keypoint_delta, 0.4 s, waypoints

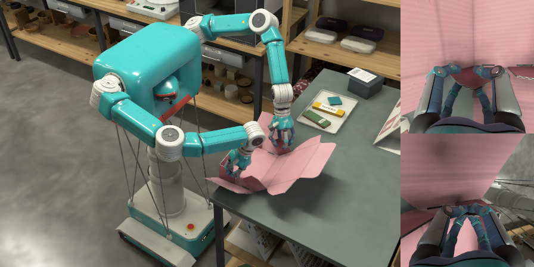R 54 1150 1120, -35 94 7, -18 -14 97, 1, tips 0 -7 122, 7 0 123, 0 8 122, -8 0 123. L 262 1139 1259, 3 97 -26, -99 0 -14, 34, tips 0 23 123, 24 0 123, 0 -24 123, -24 0 123. Base. Camera 1206, -4 65 76, 100 6 0

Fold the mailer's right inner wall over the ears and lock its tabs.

R501501501496499502498500494t500530472i460498454m500462458r540498457 L499500501506499500496499499t500496500i495500500m500504500r504500500 B500500500
